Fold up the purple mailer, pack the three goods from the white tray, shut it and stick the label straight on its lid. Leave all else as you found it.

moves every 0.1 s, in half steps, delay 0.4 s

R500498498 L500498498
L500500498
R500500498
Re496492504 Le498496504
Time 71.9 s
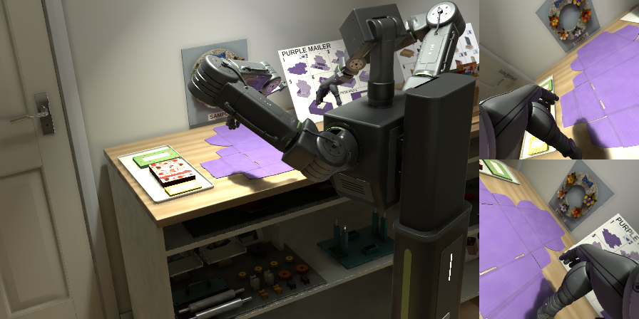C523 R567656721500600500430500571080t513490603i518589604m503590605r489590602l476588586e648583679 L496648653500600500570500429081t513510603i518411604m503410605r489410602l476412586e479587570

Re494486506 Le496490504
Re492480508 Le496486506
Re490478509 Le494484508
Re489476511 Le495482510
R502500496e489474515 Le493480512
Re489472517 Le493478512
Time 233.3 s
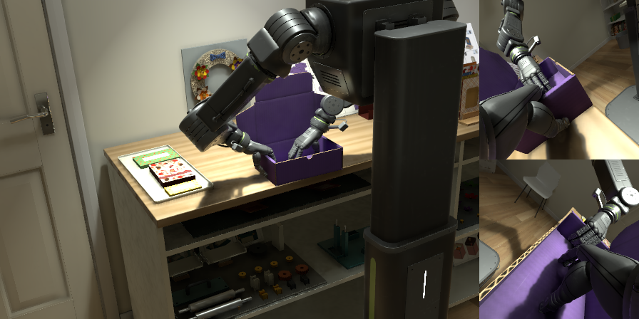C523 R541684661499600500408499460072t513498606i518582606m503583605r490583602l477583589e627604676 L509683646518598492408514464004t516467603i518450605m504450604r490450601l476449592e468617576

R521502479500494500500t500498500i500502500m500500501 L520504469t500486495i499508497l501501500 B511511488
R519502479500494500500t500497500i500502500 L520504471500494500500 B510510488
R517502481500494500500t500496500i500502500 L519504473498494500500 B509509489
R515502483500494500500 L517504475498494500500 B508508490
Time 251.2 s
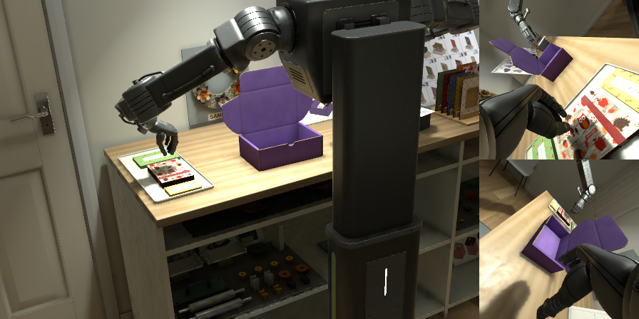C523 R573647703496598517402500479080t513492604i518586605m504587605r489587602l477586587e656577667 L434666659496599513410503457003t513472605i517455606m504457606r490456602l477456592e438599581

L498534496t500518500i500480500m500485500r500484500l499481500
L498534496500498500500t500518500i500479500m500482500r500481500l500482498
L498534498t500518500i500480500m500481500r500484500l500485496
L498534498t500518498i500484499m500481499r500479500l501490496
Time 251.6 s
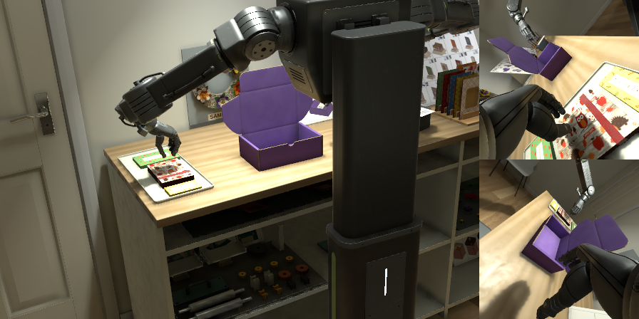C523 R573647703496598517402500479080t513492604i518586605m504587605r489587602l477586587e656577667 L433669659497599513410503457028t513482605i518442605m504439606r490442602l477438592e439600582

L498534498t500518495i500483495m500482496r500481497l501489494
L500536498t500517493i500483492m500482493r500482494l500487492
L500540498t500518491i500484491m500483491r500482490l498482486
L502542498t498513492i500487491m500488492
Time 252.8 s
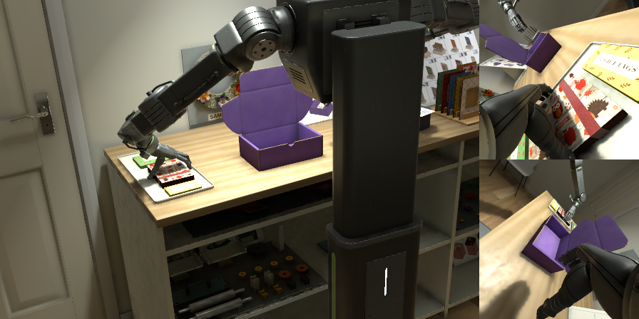C523 R573647703496598517402500479080t513492604i518586605m504587605r489587602l477586587e656577667 L432685659496599513410502456081t511528593i518394593m503394594r489393591l475398574e445608589

hold
Li500505504m500505504r500506504l501505505
Li500508505m500505503r500505504l500505504
Li500503502m500505503r500505503l500505504
Lm500505503r500505503
Lm500505503r500506503l500504503
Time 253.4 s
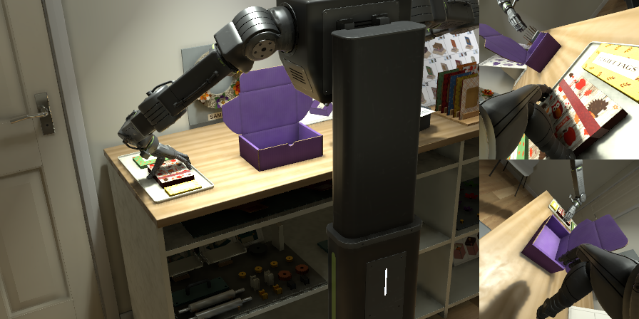C523 R573647703496598517402500479080t513492604i518586605m504587605r489587602l477586587e656577667 L432685659496599513410502456081t512529591i518397596m503398598r490398595l476403579e445608589

Lm500505503r500501500l500505503
Lt501497503i500507503m500501500r500501500l500502501
Lt501494504i500508503m500501499r500502501
Li500507503r500501500
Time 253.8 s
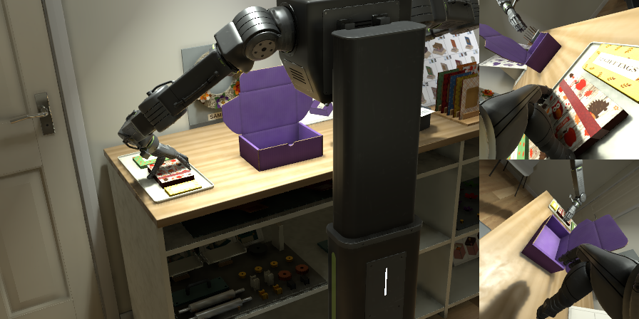C523 R573647703496598517402500479080t513492604i518586605m504587605r489587602l477586587e656577667 L433685659496599513410502456081t512529591i518398597m503403601r490403598l476408583e445608589

hold
Lt501494504i500506503r500501500
hold
Lt501494504m500502501r500499500
L500500496t500498501i500507503m500503501r500501500
L500496496
L500490496t500502498m500502501r500500501
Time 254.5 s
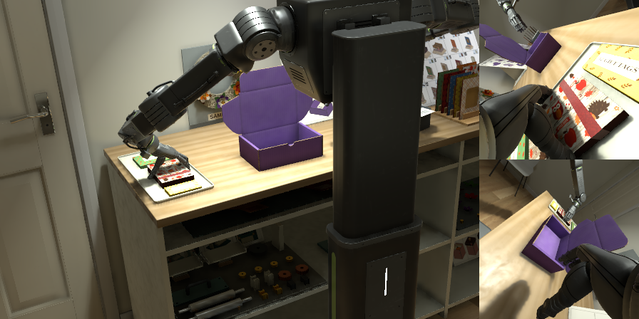C523 R573647703496598517402500479080t513492604i518586605m504587605r489587602l477586587e656577668 L433685659496599513410502456081t513522596i518401598m504404601r490403598l476410584e445608589

L500480498t500502498r500499500
L500472498
L502462498t501496502i500504502m500503501r500502501l500502502
L502452498t501494504i500503502r500501501
L502438498t500494504i500503502
L500428498t500494503i500505502m500503501r500502501l500502501e475462473
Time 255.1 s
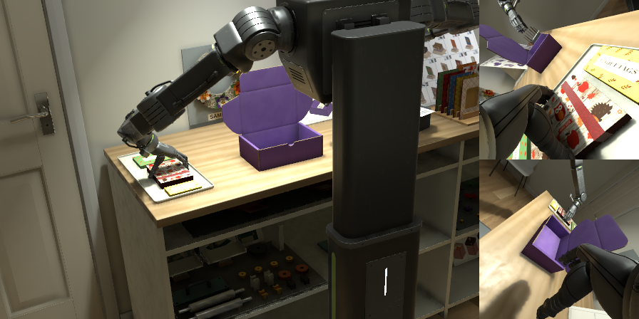C523 R573647703496598517402500479080t513492604i518586605m504587605r489587602l477586587e656577667 L432683659496599513410503456081t512525594i518406601m504405602r490403598l476410584e444607588

L502436498t500502499i500498500m500500501r500503502
L502458498t500497502i500500501m500502502r500506503l500502501
L502482498t500497502i500501501m500503502r500506502
Lt500497502i500505502m500504501r500506501l500500501
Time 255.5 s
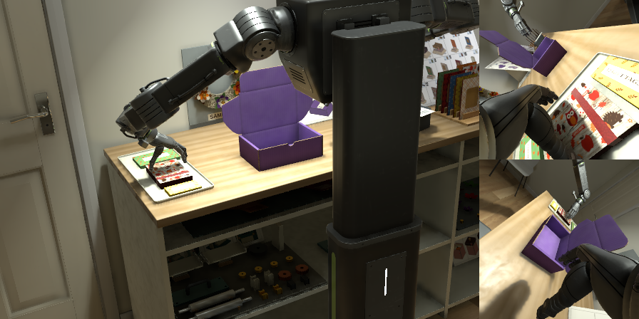C523 R573647703496598517402500479080t513492604i518586605m504587605r489587602l477586587e656577667 L432673659496599513410502456081t513518599i518410603m504408603r490404599l476413586e440603583

Li500504502m500504501r500505500
Lt500496502m500505500r500506500l500501500
L502498498t500502498i500492495m500491496r500490496l500492495
Lt500508495i500487493m500486493r500487495l500487490
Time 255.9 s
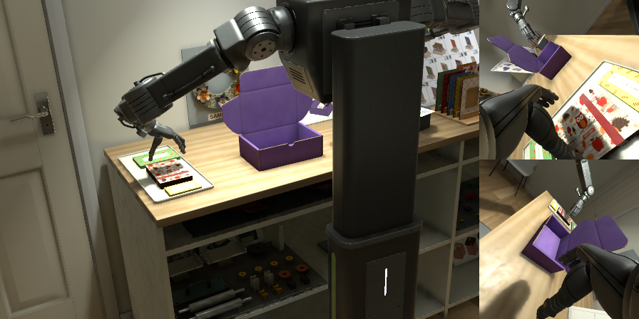C523 R573647703496598517402500479080t513492604i518586605m504587605r489587602l477586587e656577667 L433668659496599513410503456081t513515601i518411604m504411605r490411602l476414587e438600581

Lt501514492i500482489m500484492r500484493l499484488
Lt499510493i500487491m500487492r500490494
Lt499506495m500492495r500491494
Lm500496497l499496496
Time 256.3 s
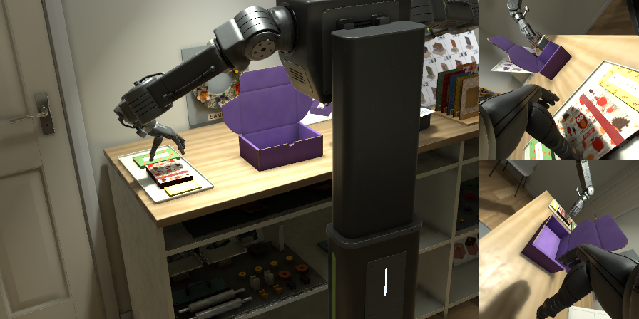C523 R573647703496598517402500479080t513492604i518586605m504587605r489587602l477586587e656577667 L433668659497599513410503456081t513517600i518407602m504406602r490406599l477409584e438600581

Lt500501499
hold
hold
L494520496496500506500t500504496i500496497m500496497r500496496l499496496
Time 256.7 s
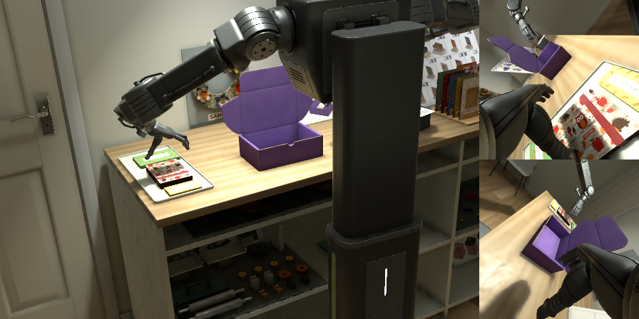C523 R573647703496598517402500479080t513492604i518586605m504587605r489587602l477586587e656577667 L433668659497599513410503456081t512527593i518394593m503393594r490394592l476400576e438600581

L488540495495502512500
L488552495495502514500
L488552495495502514500
L494548496
L496544496
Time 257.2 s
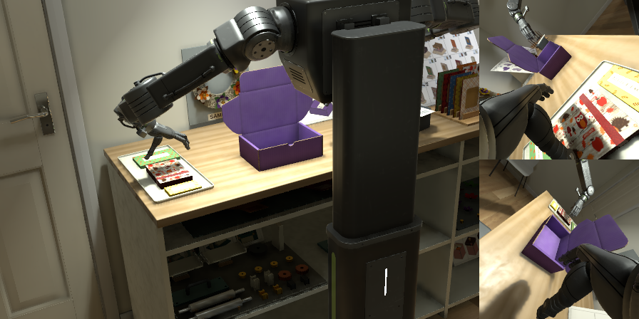C523 R573647703496598517402500479080t513492604i518586605m504587605r489587602l477586587e656577667 L432670659495599512410501456081t512530591i518392591m503391593r490391589l475397572e439601583

L500540498
L502536498
L502524498
hold
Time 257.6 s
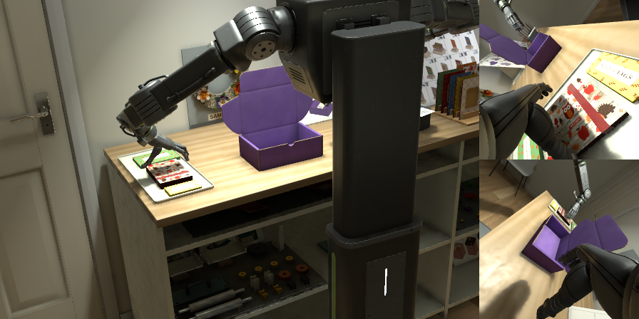C523 R573647703496598517402500479080t513492604i518586605m504587605r489587602l477586587e656577667 L430679658488599510410494458081t512531589i518390590m503389591r490389587l475396571e441604586

hold
hold
Lt495497503
Lt491490508
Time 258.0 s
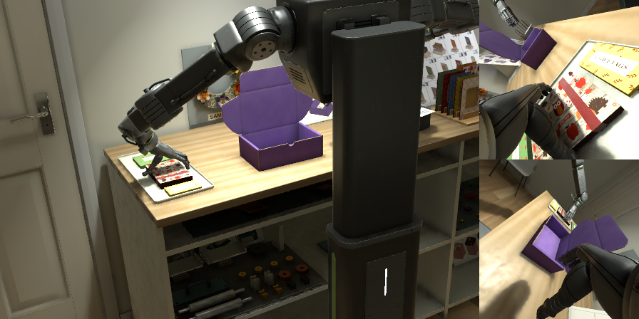C523 R573647703496598517402500479080t513492604i518586605m504587605r489587602l477586587e656577667 L430685658488599510410493457081t512531589i518390590m503389591r490389587l474395571e443606588

Lt493482512
Lt494486508
Lt498483507
Lt498482505
Lt497483504
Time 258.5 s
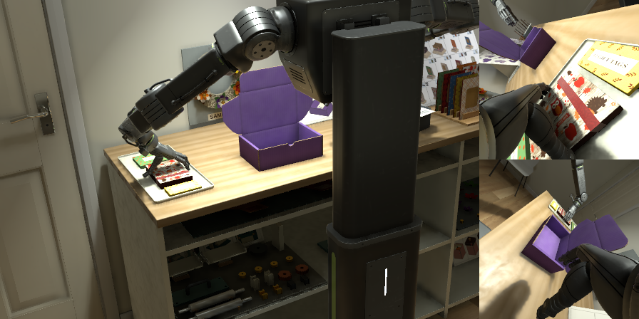C523 R573647703496598517402500479080t513492604i518586605m504587605r489587602l477586587e656577667 L430685658488599510410493458081t506526594i518390590m503389591r490389587l474395570e443606588

Lt496487502
Lt497491502i500503503
Lt500492502i499504503r500501501
Lt502493502
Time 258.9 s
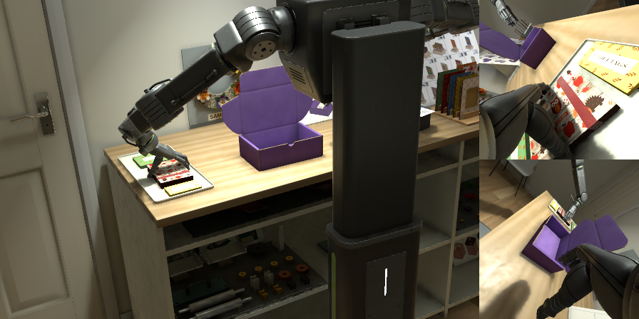C523 R573647703496598517402500479080t513492604i518586605m504587605r489587602l477586587e656577667 L430685658488599510410493457081t502509602i518389589m503389591r490389587l474395570e443606588

hold
Lt502492503
hold
L500498498
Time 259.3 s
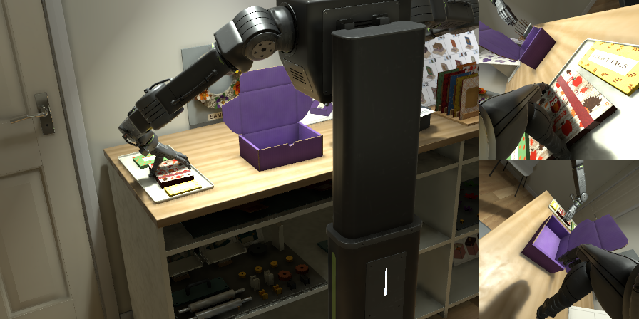C523 R573647703496598517402500479080t513492604i518586605m504587605r489587602l477586587e656577667 L430685658488599510410493457081t500508601i518388588m503388591r490389587l474395570e443606588

L500494498
L500490498
L500486498
L502482498
L502480498
L502478500t499493501
L500480498t497492501
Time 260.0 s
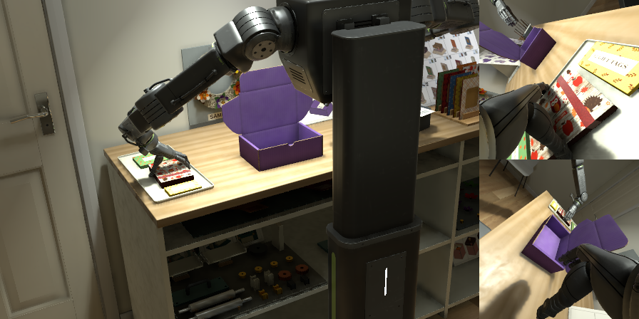C523 R573647703496598517402500479080t513492604i518586605m504587605r489587602l477586587e656577667 L430684658488599509410493458081t501507602i518388588m503389591r490389587l474395570e443606588

L502484500t496492501
hold
hold
hold
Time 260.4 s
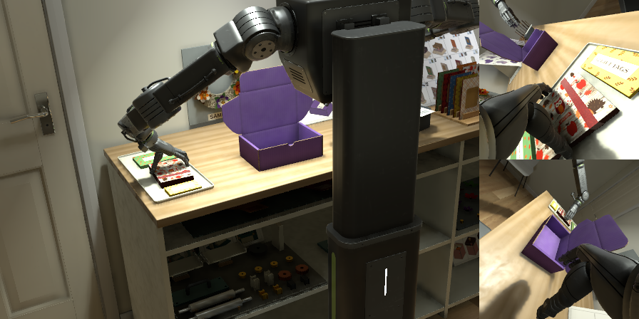C523 R573647703496598517402500479080t513492604i518586605m504587605r489587602l477586587e656577667 L430681658488599509410493458081t501501604i517391591m503389591r490389588l474395570e442604586

L500498498
hold
L502498498t509516498i501508507m500510508r500507506l502507507
L506498500502502498500t514531490i501503502m500505503r500504504l501502503
L508498502502504496500t511532487i500499499m500500499r500500501l500499499
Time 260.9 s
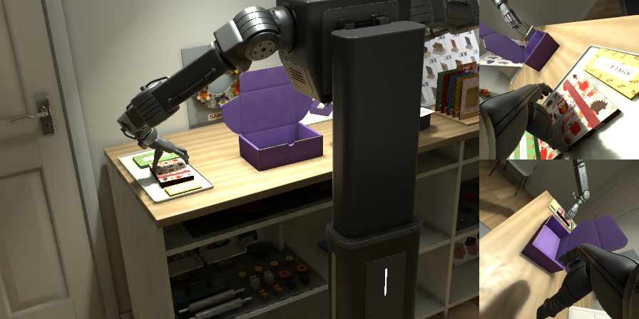C523 R573647703496598517402500479080t513492604i518586605m504587605r489587602l477586587e656577667 L430679658488599510410493458081t497494604i517392591m503389591r490389588l474395570e441604586

L510498503502504496500t506522488m500496496r500497498
L510498503502504494500t504510493m500497498
L508498502504504494500
L506498500504504494500
L504498500504502494500
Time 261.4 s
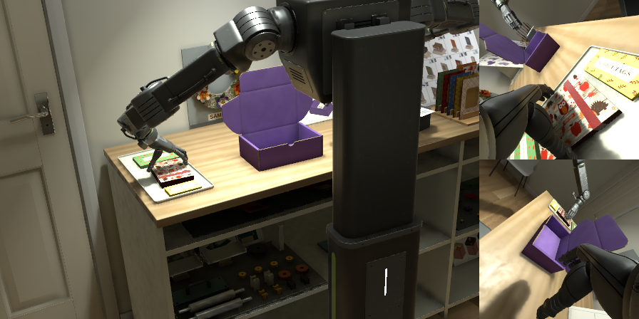C523 R573647703496598517402500479080t513492604i518586605m504587605r489587602l477586587e656577667 L430679659489599510409495459081t509524595i518394593m504393593r490392591l475398573e442604586

L504500498504502494500
L502500498504500492500
L502502498504500492500
L500504498504500492500
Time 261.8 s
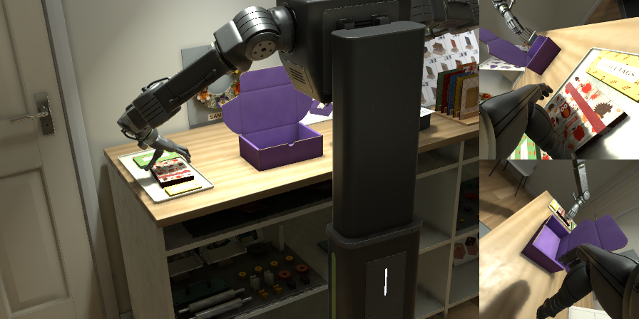C523 R573647703496598517402500479080t513492604i518586605m504587605r489587602l477586587e656577667 L432679659493599512408499461081t513530591i517392591m504391592r490391590l475396571e442605587

L500506498502500494500
L500510498
L502514498
L502522498
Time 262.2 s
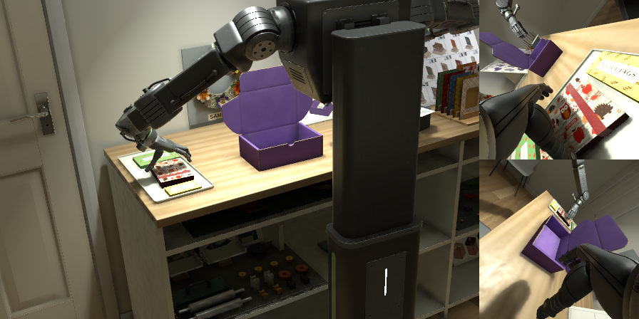C523 R573647703496598517402500479080t513492604i518586605m504587605r489587602l477586587e656577667 L432679659498599514408504461081t513530591i517392591m504391592r490391590l475396571e443606589

L502528498
L500522498
hold
hold
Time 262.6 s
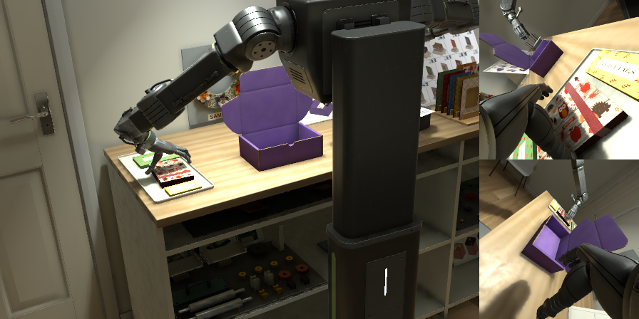C523 R573647703496598517402500479080t513492604i518586605m504587605r489587602l477586587e656577667 L432682659500599515408506461081t513530591i517392591m504391592r490391590l475396571e445607591

hold
L502498498
hold
Lt500495504i500505504m500505504r500506504l501504505
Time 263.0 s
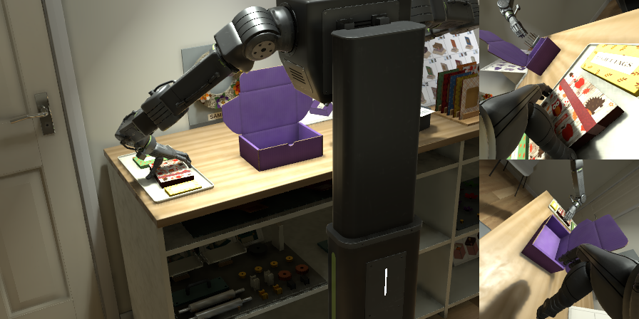C523 R573647703496598517402500479080t513492604i518586605m504587605r489587602l477586587e656577667 L432685659500599515408506461081t513530591i517392591m504391592r490391590l475396571e446608593

hold
Lt500496503i500505504m500505504r500506504l501504505
Lt500501499i500501501m500505504r500505504l501505504
Lt500503497m500505504r500505503l501505504
Lm500505503r500499500l500505504
Li500500499m500506503l500506505
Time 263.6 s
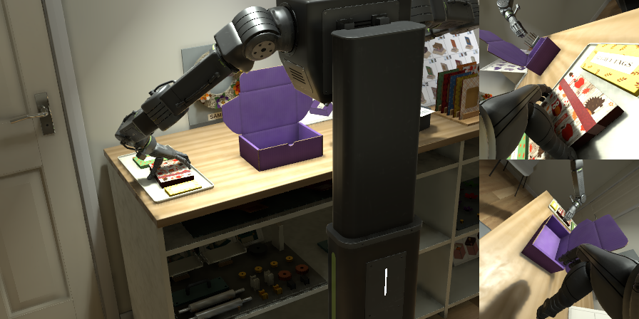C523 R573647703496598517402500479080t513492604i518586605m504587605r489587602l477586587e656577667 L432685659500599515408506461081t513526594i517395594m504396596r490396593l476400576e446608593

Lt500495503i500504502m500502500r500501500l499501500
Lt500482510i500511505m500506501r500504502l499498498
Lt501468514i500518507m500510502r500506502
Lt501465513i500519507m500513503r500505502l500498499
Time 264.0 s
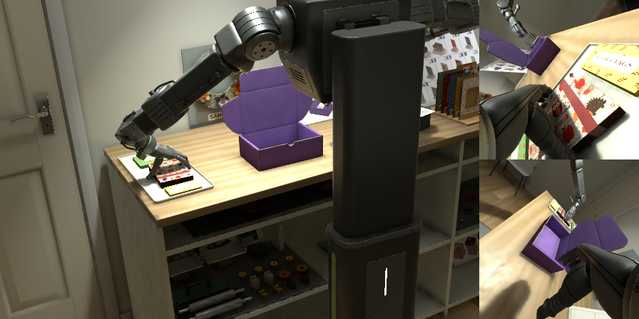C523 R573647703496598517402500479080t513492604i518586605m504587605r489587602l477586587e656577667 L432685659500599515408506461081t513529591i517396595m504400600r490397595l477409583e446608593

Lt501467511i500520507m500515503r500505502
Lt501469508i500521507m500517503r500505502l500502502
Lt501471507i499521507m500517503r500506503
hold
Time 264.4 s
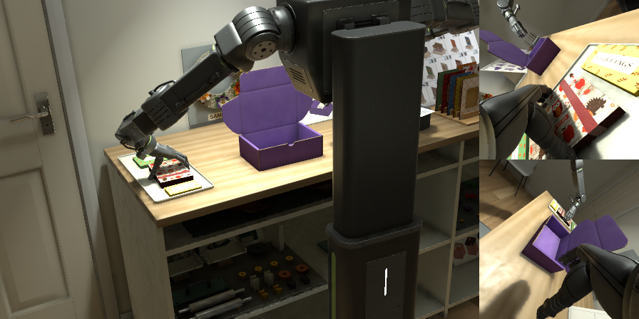C523 R573647703496598517402500479080t513492604i518586605m504587605r489587602l477586587e656577667 L432685659500599515408505461081t513520597i517400597m503401600r490400596l476407582e446608593

hold
Lt500474506i500521506m500516503r500507503
hold
hold
L500502496
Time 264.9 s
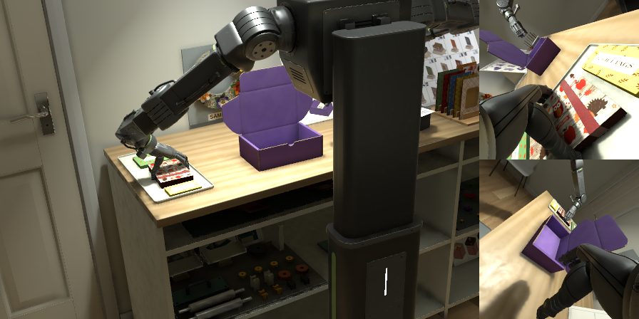C523 R573647703496598517402500479080t513492604i518586605m504587605r489587602l477586587e656577667 L432685660500599515408505461081t514515600i517402598m503403601r490402597l476409583e446608593

L500500496t499474506r500507503
L500498496
L500496498
Lt497474506r501507502
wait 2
